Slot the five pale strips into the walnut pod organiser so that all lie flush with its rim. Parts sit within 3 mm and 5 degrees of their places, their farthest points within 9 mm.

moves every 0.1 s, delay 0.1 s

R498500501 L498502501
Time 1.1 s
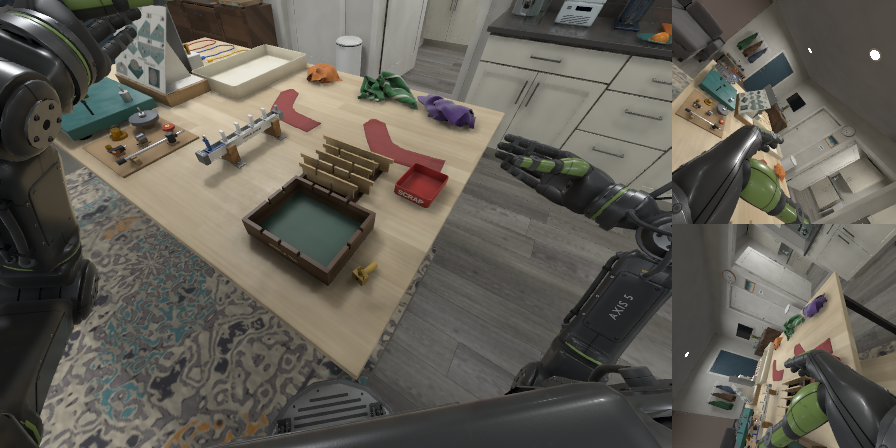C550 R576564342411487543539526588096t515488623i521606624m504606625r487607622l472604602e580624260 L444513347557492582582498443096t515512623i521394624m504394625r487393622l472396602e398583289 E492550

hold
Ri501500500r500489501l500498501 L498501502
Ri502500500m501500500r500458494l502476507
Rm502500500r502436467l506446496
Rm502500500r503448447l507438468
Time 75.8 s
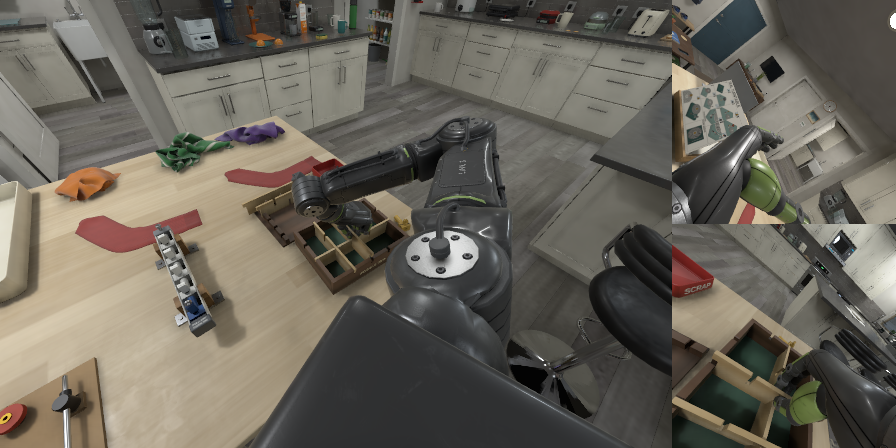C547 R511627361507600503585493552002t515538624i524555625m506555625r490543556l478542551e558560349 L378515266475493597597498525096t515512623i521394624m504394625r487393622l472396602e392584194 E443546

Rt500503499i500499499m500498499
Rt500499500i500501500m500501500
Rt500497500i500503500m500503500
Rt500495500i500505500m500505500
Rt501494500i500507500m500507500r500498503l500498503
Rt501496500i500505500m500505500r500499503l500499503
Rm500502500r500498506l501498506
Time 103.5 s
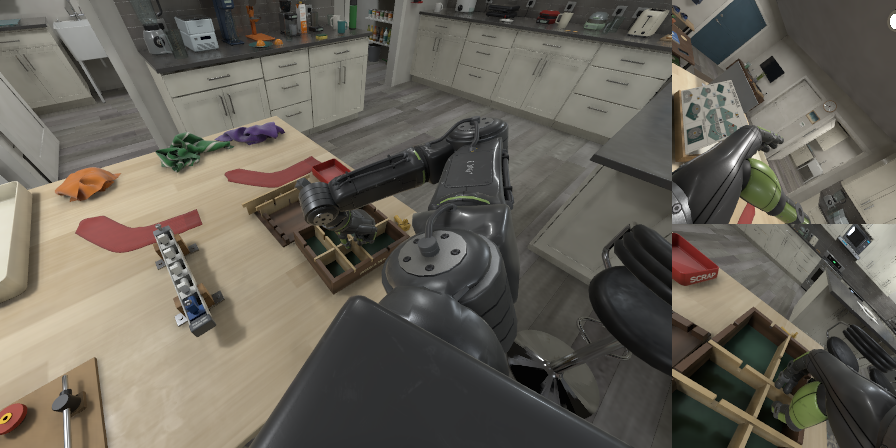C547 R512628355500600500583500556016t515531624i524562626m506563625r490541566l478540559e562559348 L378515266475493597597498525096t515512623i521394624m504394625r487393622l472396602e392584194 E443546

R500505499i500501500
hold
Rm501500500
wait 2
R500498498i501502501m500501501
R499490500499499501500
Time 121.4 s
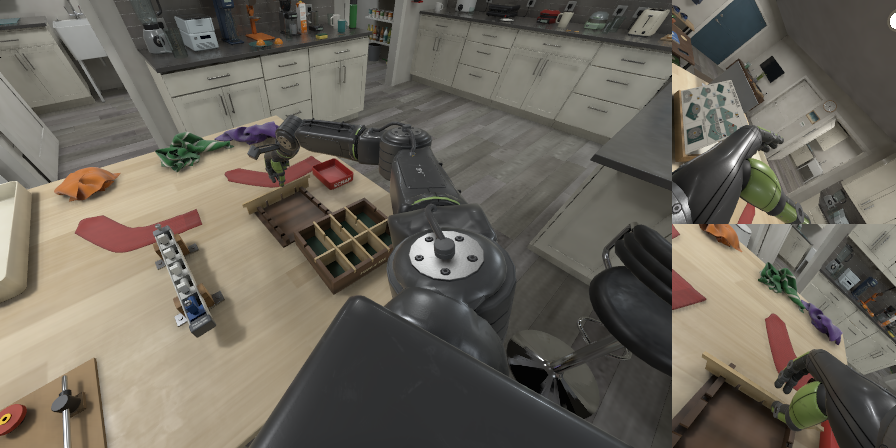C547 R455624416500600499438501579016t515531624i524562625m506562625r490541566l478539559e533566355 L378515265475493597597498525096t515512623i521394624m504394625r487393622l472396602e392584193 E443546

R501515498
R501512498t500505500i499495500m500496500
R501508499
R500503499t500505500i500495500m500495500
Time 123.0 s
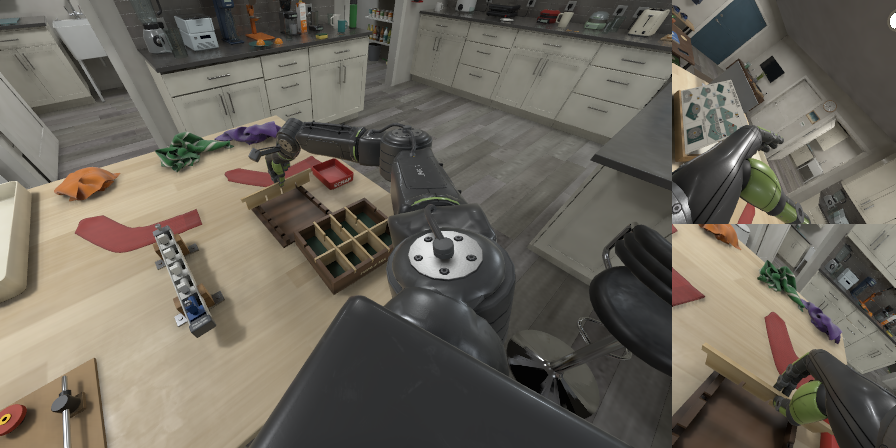C547 R455623416500600500439500579002t515539624i524555626m506556625r490540561l479539555e534565355 L378515265475493597597498525096t515512623i521394624m504394625r487393622l472396602e392584193 E443546

R506473493500489500500r500501497l500500498
R511487489500481500500
R515496487500475499500
R516499485500471499500r500501498l500501499
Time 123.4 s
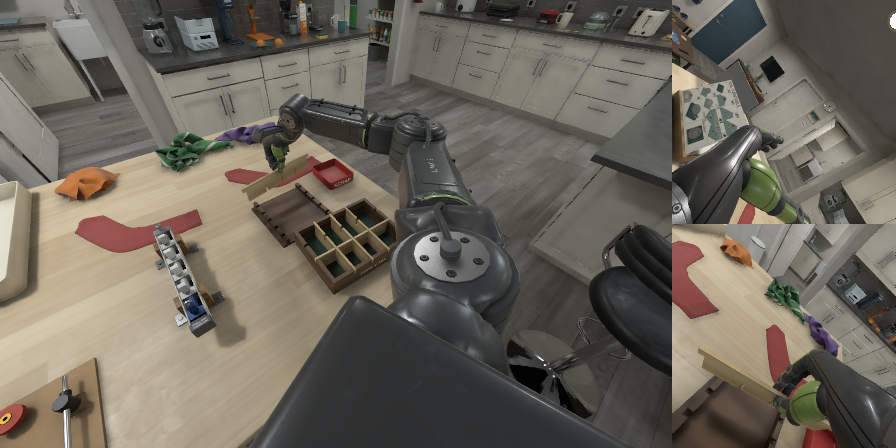C547 R458611413500600500426500568002t515538624i524555626m506556625r490541558l479539553e539562355 L378515265475493597597498525096t515512623i521394624m504394625r487393622l472396602e392584193 E443546

R516499483500470500500
R517501483500470500500
R517501483500469499500t501510497r499501499l500501499
R517500483500469499500
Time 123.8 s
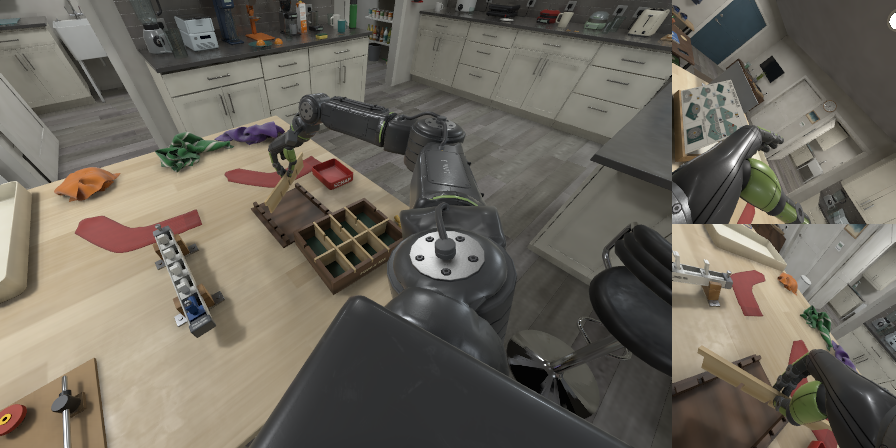C547 R465611407501600501404501529002t515538624i524555626m506556625r490542556l479540552e546562353 L378515265475493597597498525096t515512623i521394624m504394625r487393622l472396602e392584193 E443546

R517500483500469499500
R517500483500469499500
R517500483500469499500e494499502
R517500483500470498500e492498503
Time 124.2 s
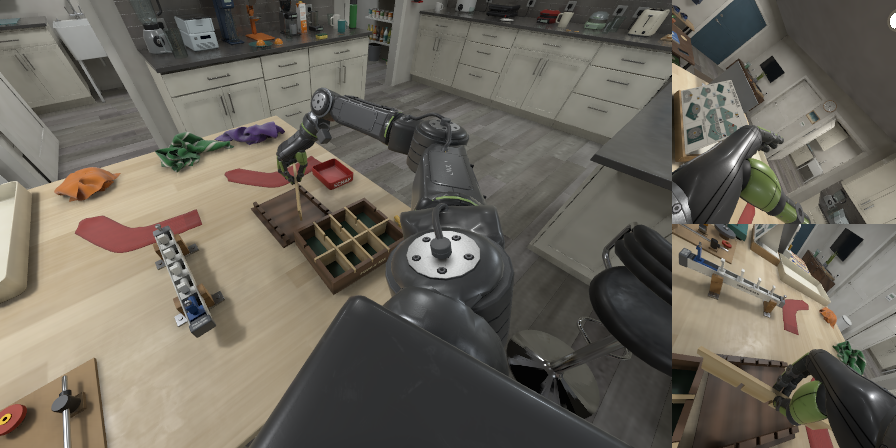C547 R472611400502600502402502482002t515538624i524554626m506556625r490543556l478541551e546562353 L378515265475493597597498525096t515512623i521394624m504394625r487393622l472396602e392584193 E443546

R517500483500470498500e491499503
R516500483499469498500e489501502
R516500483499469498500e489501502
R517501484499470498500e492499501
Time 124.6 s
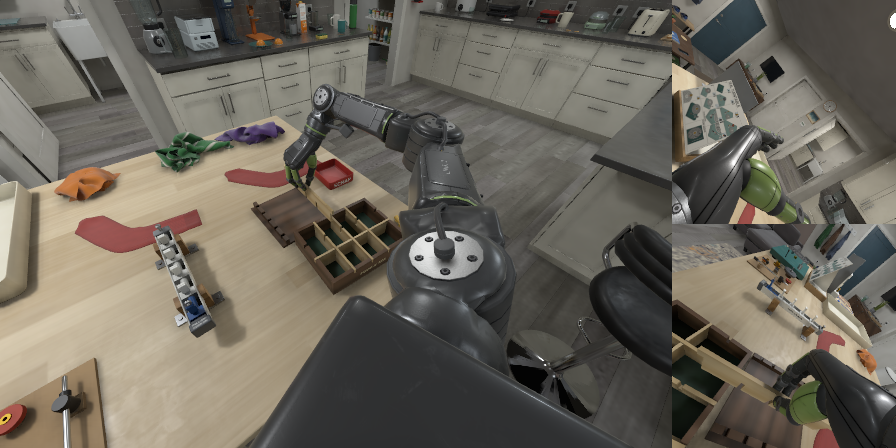C547 R479611393503600503420504440002t515538624i524554626m506556625r490543556l478541551e544562353 L378515265475493597597498525096t515512623i521394624m504394625r487393622l472396602e392584193 E443546

R517501484499470498500
R517500483499469498500
R517500483499469498500
R517500483499470498500
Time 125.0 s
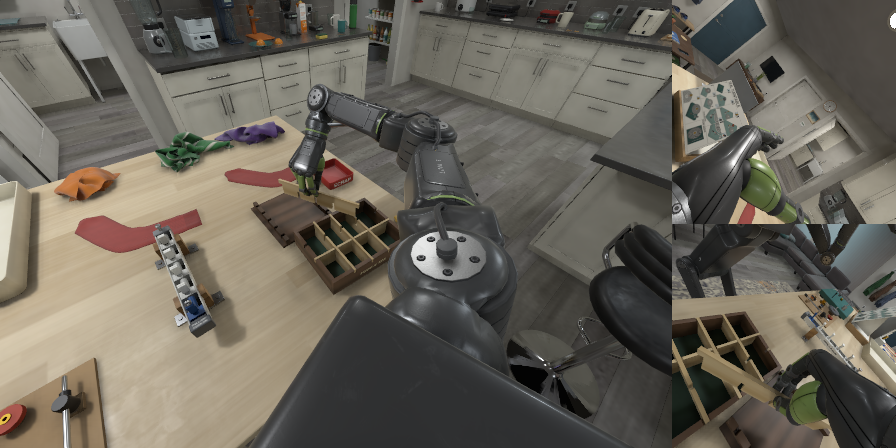C547 R487611386504600503457505410002t515538624i524554626m506556625r490543556l478541551e542562354 L378515265475493597597498525096t515512623i521394624m504394625r487393622l472396602e392584193 E443546

R517501483499470498500
R517501483499470498500
R517502483499470498500e504493500
R517503483499470498500e504487501
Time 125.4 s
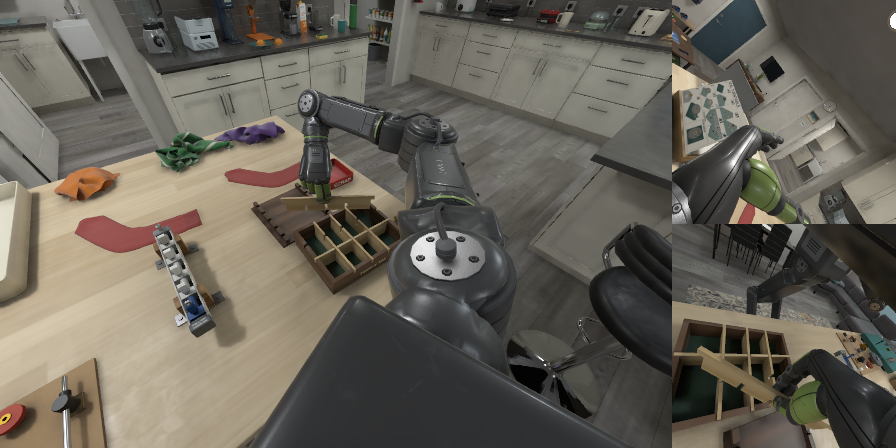C547 R494611379505600504502504400002t515538624i524554626m506556625r490543556l478541551e543562354 L378515265475493597597498525096t515512623i521394624m504394625r487393622l472396602e392584193 E443546

R516503484499471498500e505486500
R515503485499474498500e504486499 Le499497501
R511503488498480498500e504489500
R507502492499488499500e502496500
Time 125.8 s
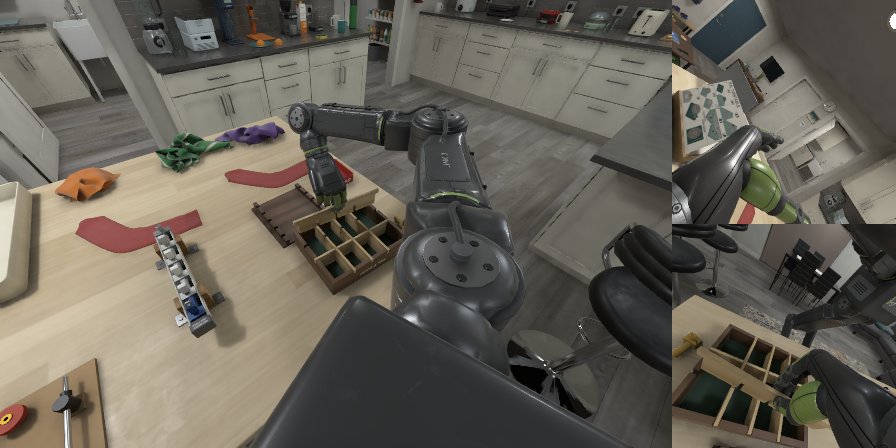C547 R501613373506600505545502411002t515538624i524554626m506556625r490543556l478541551e546556353 L378515265475493597597498525096t515512623i521394624m504394625r487393622l472396602e392584193 E443546

R503501496500494499500e500498501
Re499498500
hold
hold
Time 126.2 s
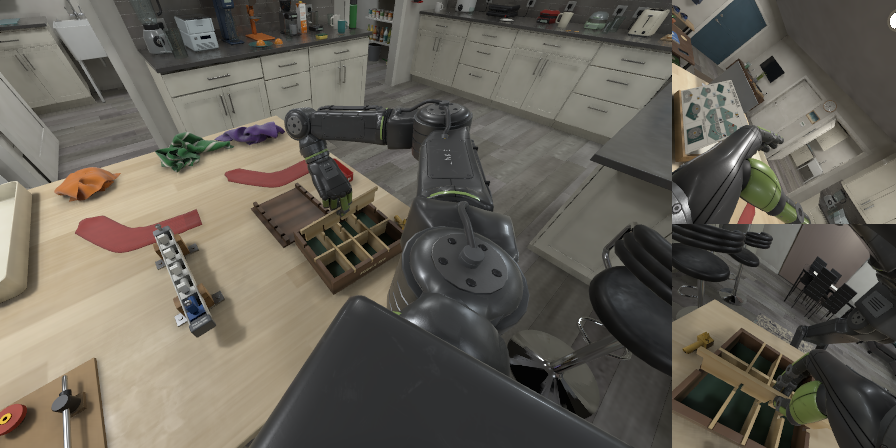C547 R503613371507600505555500417002t515538624i524554626m506556625r490543556l478541551e546555353 L378515265475493597597498525096t515512623i521394624m504394625r487393622l472396602e392584193 E443546

hold
R502505498499503498500
R502509499499504495500
R501509499
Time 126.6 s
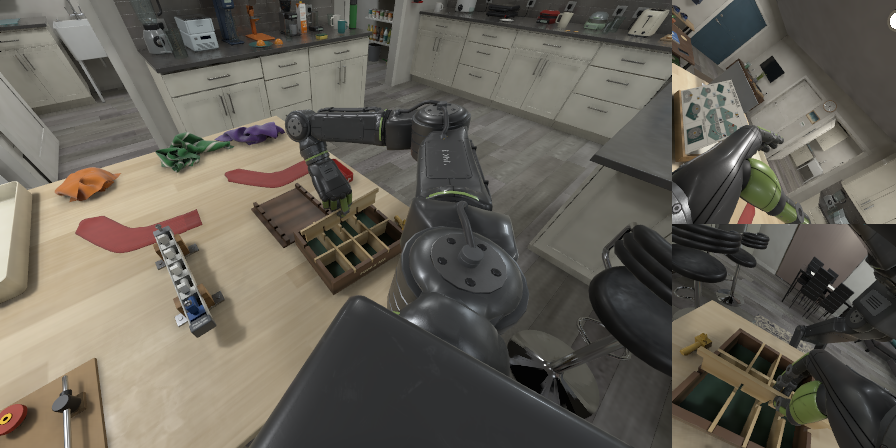C547 R504615371509599504553498415002t515538624i524554626m506556625r490543556l478541551e546555353 L378515265475493597597498525096t515512623i521394624m504394625r487393622l472396602e392584193 E443546

R500507499500501499500
R501507499
R501508498
R501509498
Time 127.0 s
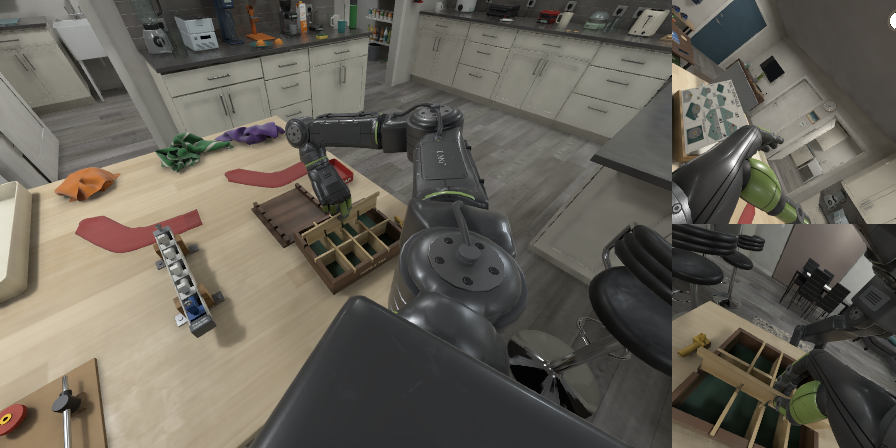C547 R504618371512599503552497414002t515538624i524554626m506556625r490543556l478541551e544556354 L378516265475493597597498525096t515512623i521394624m504394625r487393622l472396602e392584193 E443546

R500508499
R500507499
R500507499
hold
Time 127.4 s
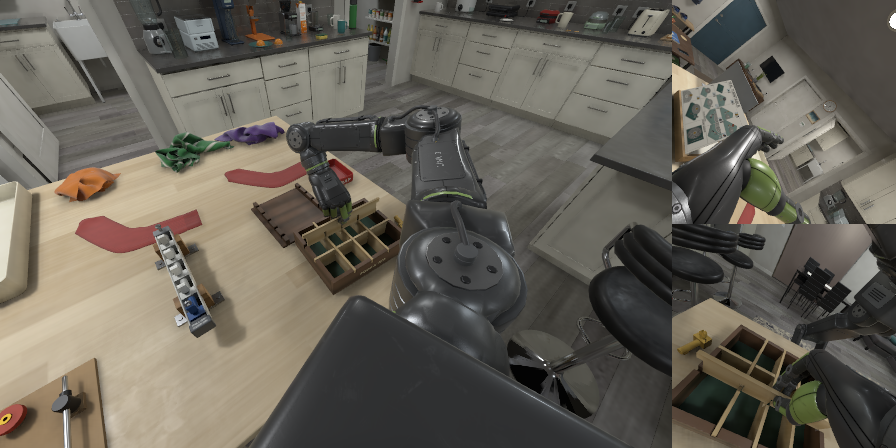C547 R504621371512599503552497414002t515538624i524554626m506555625r490543556l478541551e544557354 L378515265475493597597498525096t515512623i521394624m504394625r487393622l472396602e392584193 E443546

hold
hold
R500502498502500501500t501512496i498493497m500495498l500501500
R500504498
R500505499501499501500
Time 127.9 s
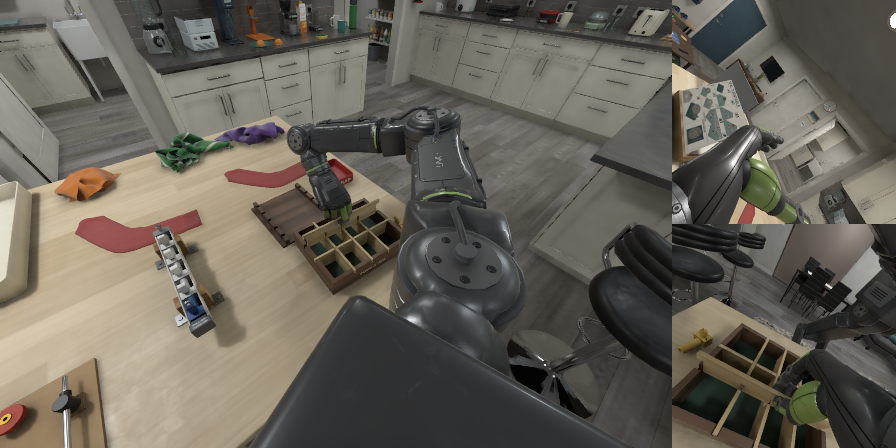C547 R504622371511599504552498414002t515538624i524554626m506555625r490543556l478541551e544557354 L378515265475493597597498525096t515512623i521394624m504394625r487393622l472396602e392584193 E443546

R500505499
R500505499
R500506499
R500506498
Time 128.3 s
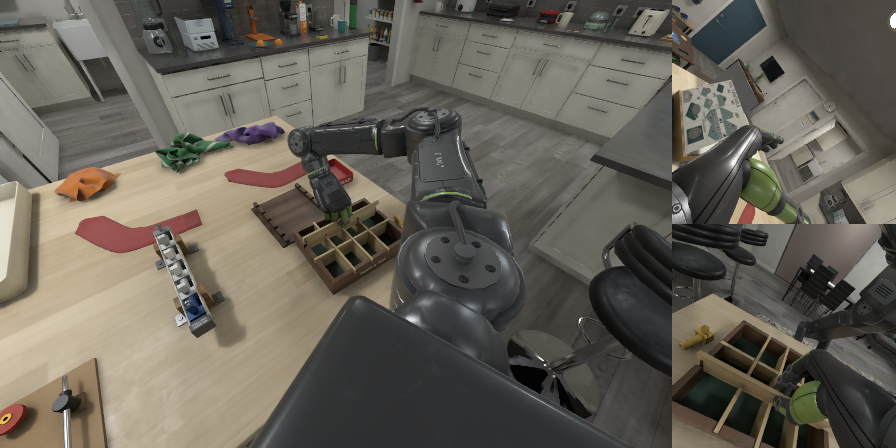C547 R504624371510599505552499415001t516538624i524554626m507555625r490543556l478542551e544558354 L378516265475493597597498525096t515512623i521394624m504394625r487393622l472396602e392584193 E443546

R500506498
R500507498
R500506499
R500504499
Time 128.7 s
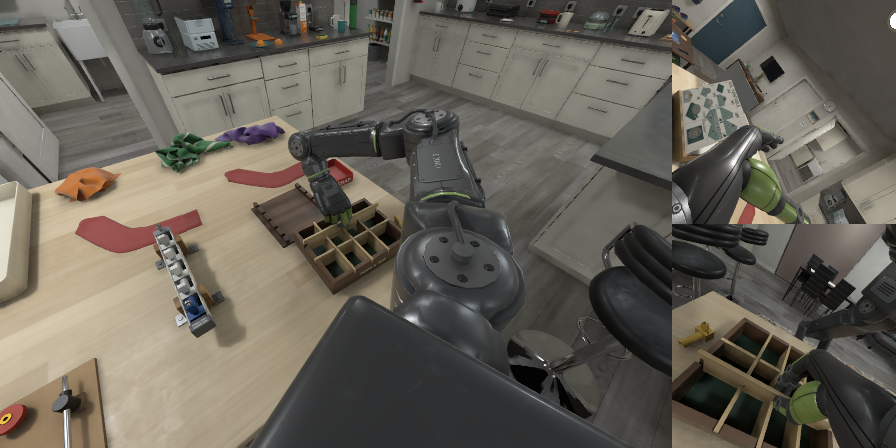C547 R504626371510599505552499415001t516538624i524554626m507555625r490543556l478542551e543558354 L378515265475493597597498525096t515512623i521394624m504394625r487393622l472396602e392584193 E443546

hold
hold
hold
R500502499
R500504499
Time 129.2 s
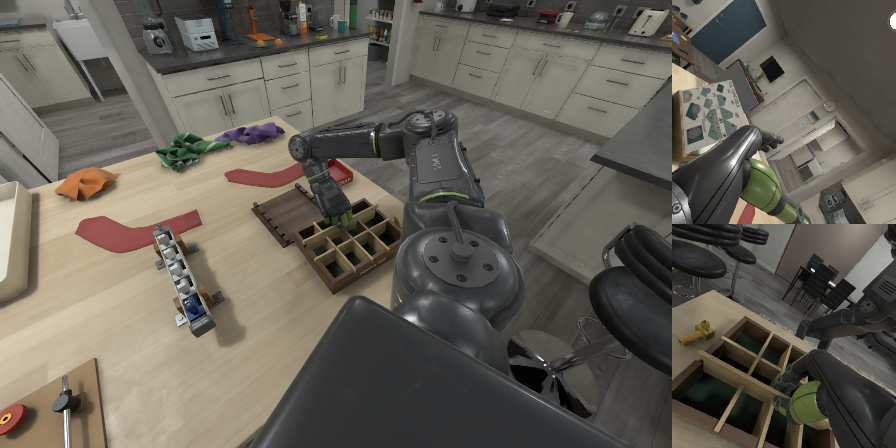C547 R504627371510599505552499415001t516538624i524554626m507555625r490543556l478542551e543559354 L378515265475493597597498525096t515512623i521394624m504394625r487393622l472396602e392584193 E443546

R500505499
R500504498
R500503498
hold
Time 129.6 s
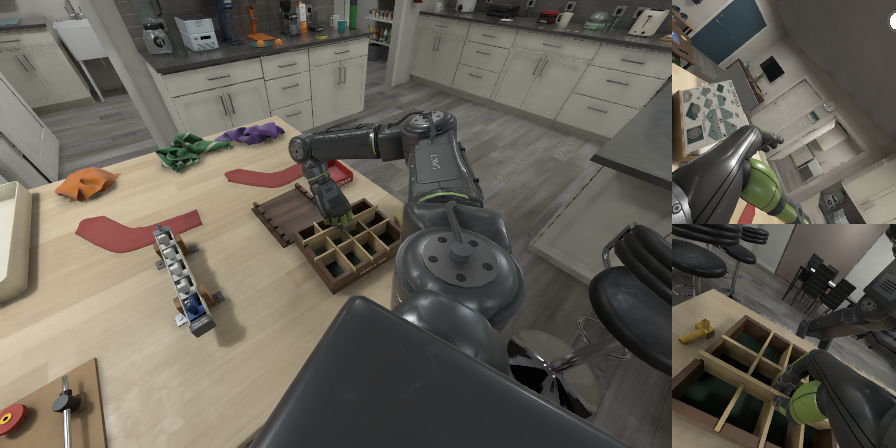C547 R504628371510599505552499415001t516538624i524554626m507555625r490543556l478542551e543559354 L378515265475493597597498525096t515512623i521394624m504394625r487393622l472396602e392584193 E443546

Rt499512496m499494497
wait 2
R500501498
R499500498t500509497i499495498m500496498
Rt500503499i500498499m500499499
Rt500499500i500501500m500501500
Rt500497500i500503500m500503500
Rt500495500i500505500m500505500
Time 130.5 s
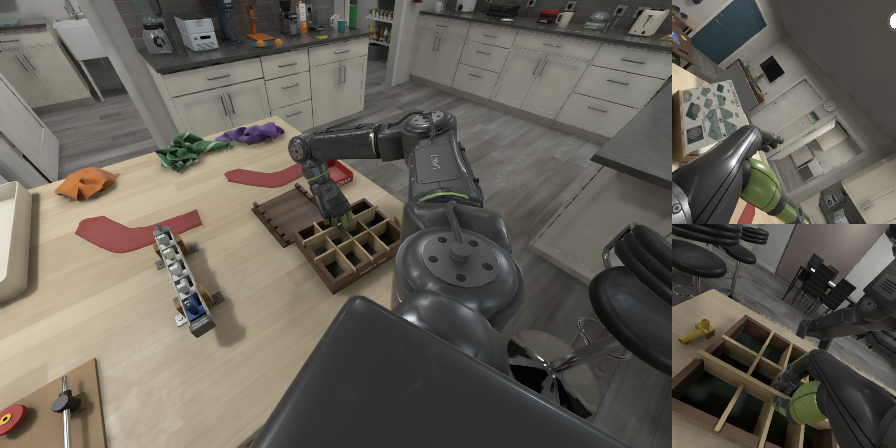C547 R504628371510599505552499415003t515537624i524555626m506556625r490543556l478542551e543559354 L378515265475493597597498525096t515512623i521394624m504394625r487393622l472396602e392584193 E443546

Rt500494500i500507500m500506500r500500503l501498502
Rt500496500m500504500r500499504l500499503
Ri500503500r500498507l500499504
Rr500499504l500499503
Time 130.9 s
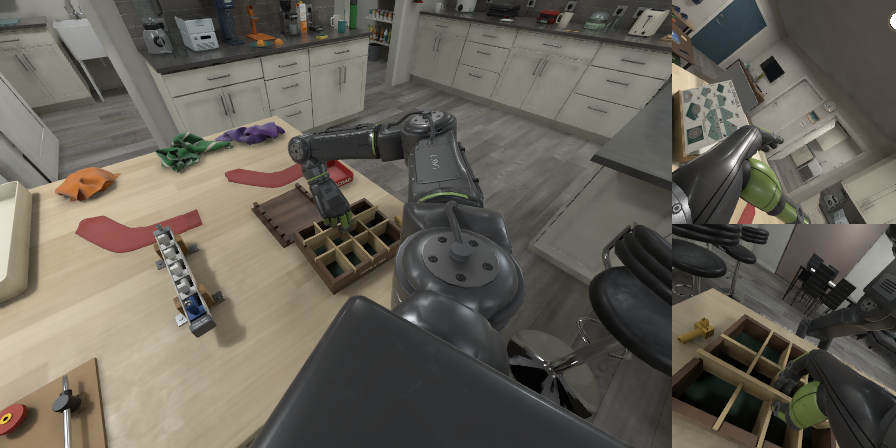C547 R504628371510599505552499415015t515532624i524562626m506562625r490542558l478541553e543559354 L378516265475493597597498525096t515512623i521394624m504394625r487393622l472396602e392584193 E443546

R501500499r500501504l501498504
Rr500500502
Rr500500502l501499503
hold
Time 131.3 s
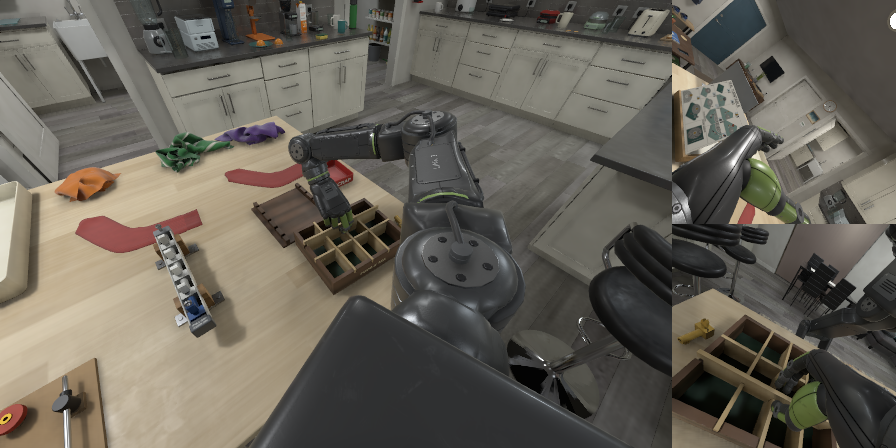C547 R504628371510599505552499415016t515531624i524563625m506562625r490541564l478539558e543559354 L378515265475493597597498525096t515512623i521394624m504394625r487393622l472396602e392584193 E443546

R500499499r500500501
R500494499r500499501
R501489499500500501500
R501489502497498506500r500499501
R502491506495496510500
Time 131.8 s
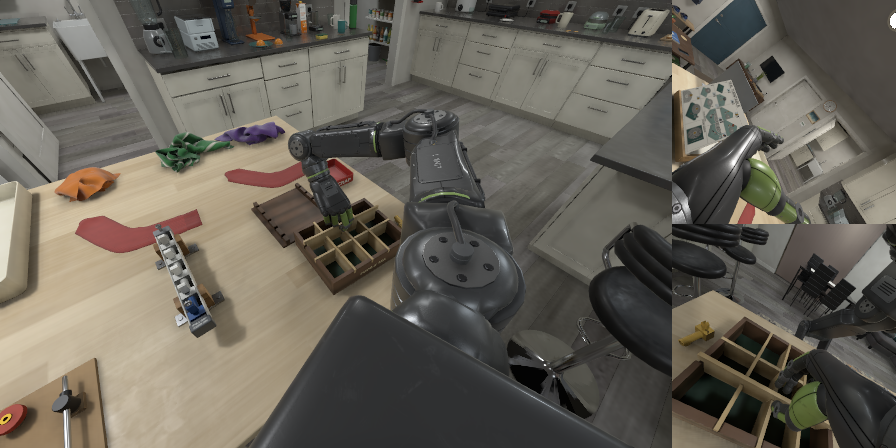C547 R504626371510599505552499415016t515531624i524563625m506562625r490541565l479539559e544558354 L378515265475493597597498525096t515512623i521394624m504394625r487393622l472396602e392584193 E443546

R503495510497497507500
R503500511
R502503507
R501504503500500500500
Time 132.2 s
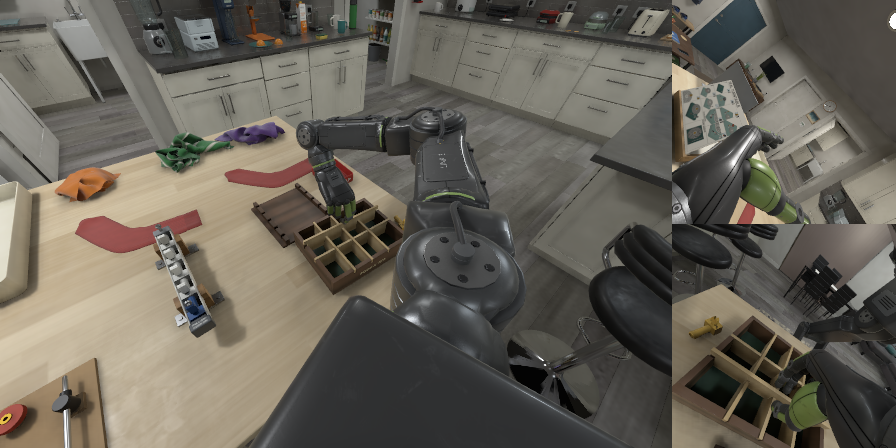C547 R504623376500600500556500417016t515531624i524563625m506562625r490540566l479539559e545558353 L378515265475493597597498525096t515512623i521394624m504394625r487393622l472396602e392584193 E443546

R501505500
R501505499
R500504498
R500505498
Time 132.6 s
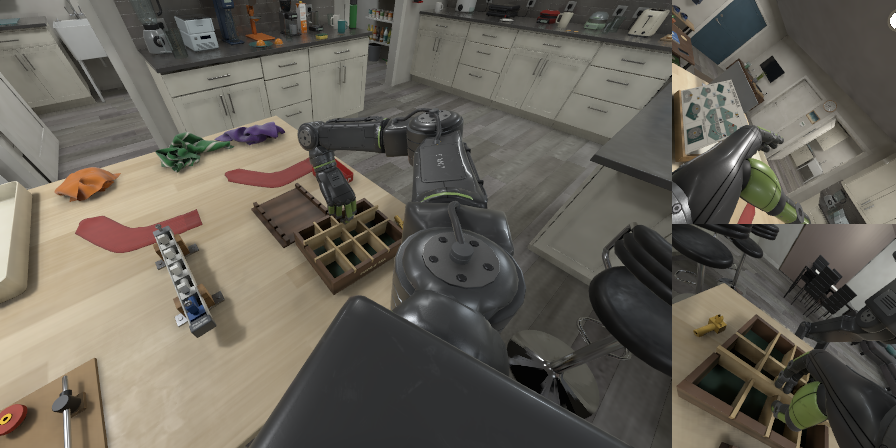C547 R505625377500600500556500417016t515531624i524562625m506562625r490540566l479539559e545558354 L378516265475493597597498525096t515512623i521394624m504394625r487393622l472396602e392584193 E443546

R500505499
R500505499
R500504499
hold
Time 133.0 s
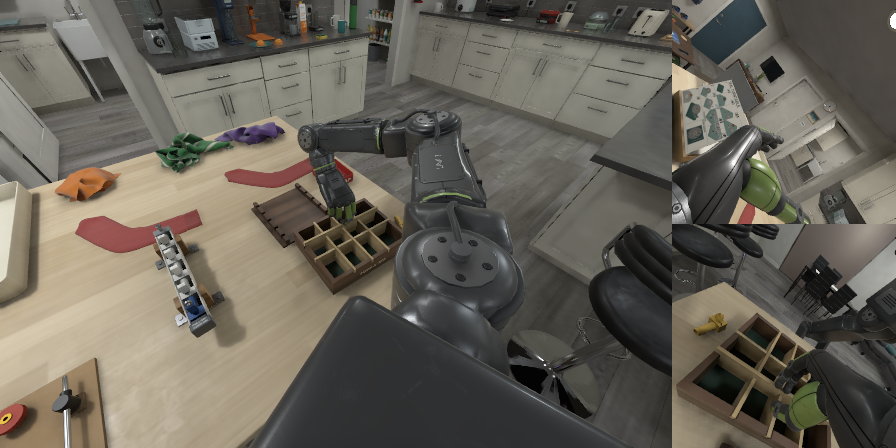C547 R505626377500600500556500417016t515531624i524562625m506562625r490540566l479539559e544559354 L378516265475493597597498525096t515512623i521394624m504394625r487393622l472396602e392584193 E443546

hold
hold
R501504498
R501506498
R500506499
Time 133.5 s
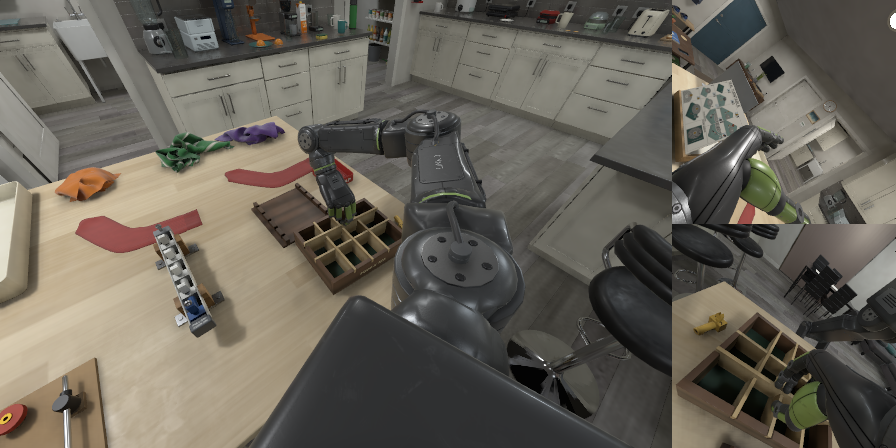C547 R505627377500600500556500417016t515531624i524562625m506562625r490540566l479539559e544559354 L378515265475493597597498525096t515512623i521394624m504394625r487393622l472396602e392584193 E443546

R500505499
R500505499
R500506499
hold
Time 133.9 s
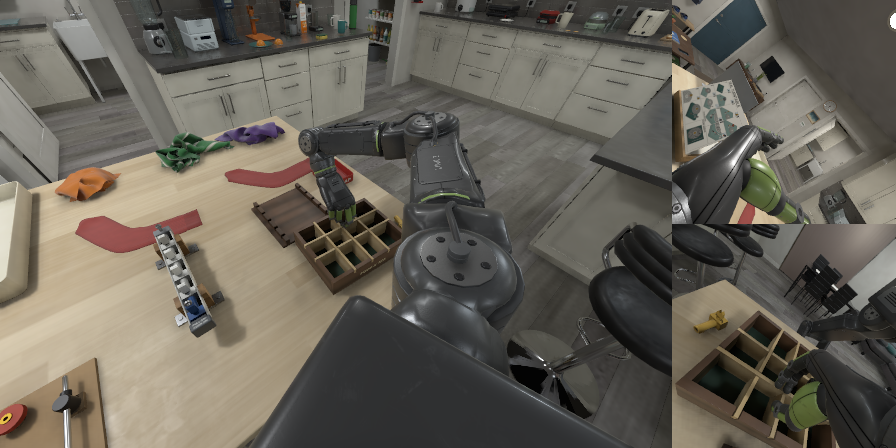C547 R505629377500600500556500417016t515531624i524562625m506562625r490540566l479539559e544559354 L378515265475493597597498525096t515512623i521394624m504394625r487393622l472396602e392584193 E443546

Ri500502501
R500504499
hold
R500503499
R500499499i500503501
R501492498t500493500i500510501m500507501
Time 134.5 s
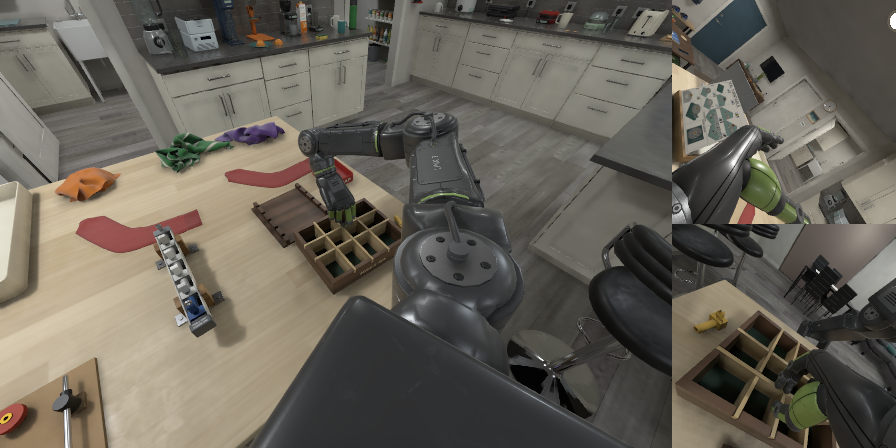C547 R505629377500600500556500417015t515531624i524561625m506562625r490540566l479539559e544560354 L378516266475493597597498525096t515512623i521394624m504394625r487393622l472396602e392584194 E443546

R501478498t500483501i499520500m500517501e506490500
R500467498t500484500i500515499
R500467498i500508499
R500470498e502488500 Le499497501
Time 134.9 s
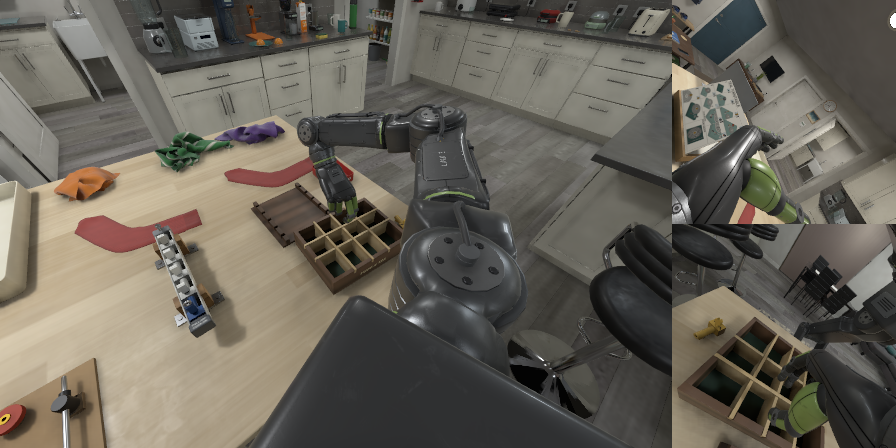C547 R505620376500600500556500417044t515518625i523578626m506576626r490540566l479539559e546556353 L378515265475493597597498525096t515512623i521394624m504394625r487393622l472396602e392584193 E443546

R500472499e498480499
R500472499e498474499
R500471499e497470498
R500474499e496474498
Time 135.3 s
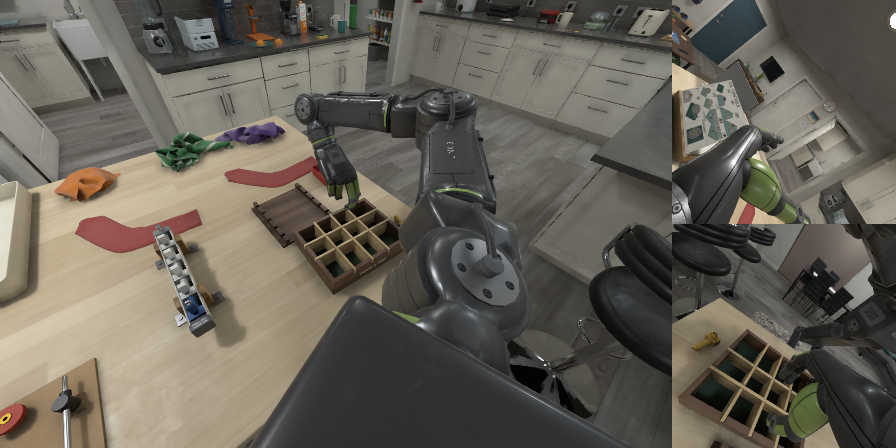C547 R505607376500600500556500417050t515514624i523580625m506579626r490540566l479539559e547549353 L378515265475493597597498525096t515512623i521394624m504394625r487393622l472396602e392584193 E443546

R501482499e497482498
R501491499e497489499
R501497499
hold
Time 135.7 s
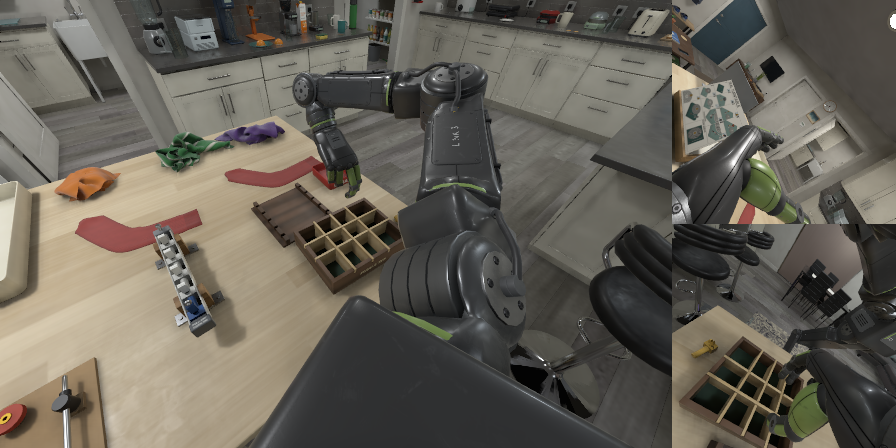C547 R505599377500600500556500417050t515514624i523580625m506579626r490540566l479539559e546540352 L378515265475493597597498525096t515512623i521394624m504394625r487393622l472396602e392584193 E443546

hold
hold
hold
hold
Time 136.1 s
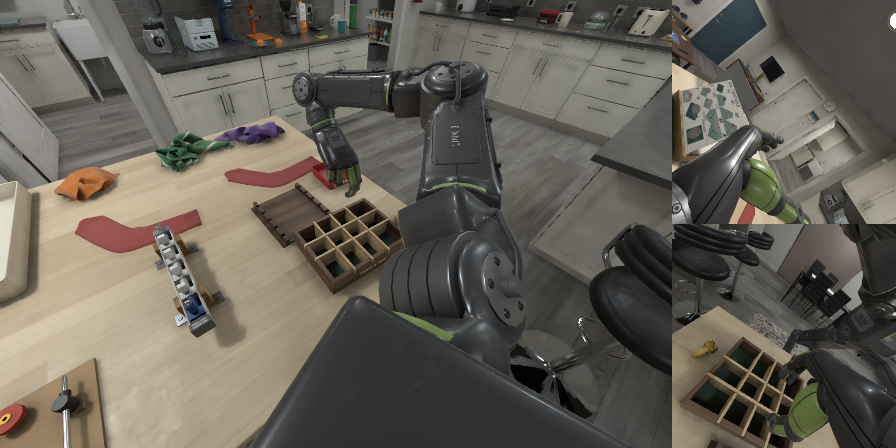C547 R505598376500600500556500417050t515514624i523580625m506579626r490540566l479539559e546540352 L378515265475493597597498525096t515512623i521394624m504394625r487393622l472396602e392584193 E443546

hold
hold
hold
hold
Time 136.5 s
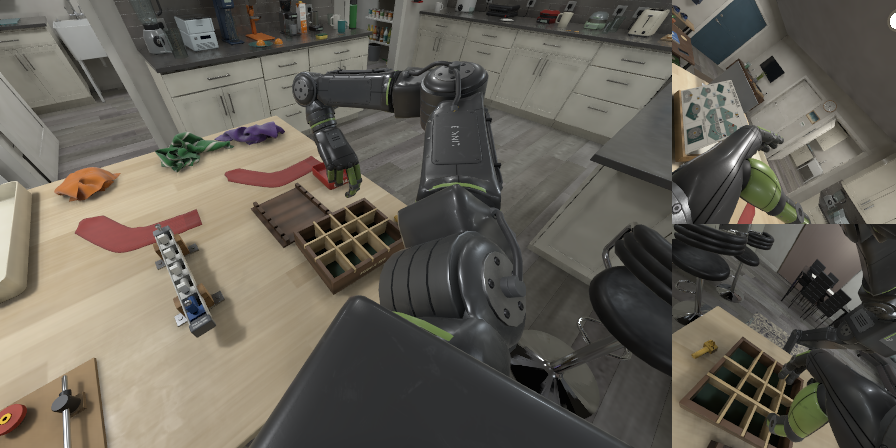C547 R505598376500600500556500417050t515514624i523580625m506579626r490540566l479539559e546540352 L378515265475493597597498525096t515512623i521394624m504394625r487393622l472396602e392584193 E443546

done
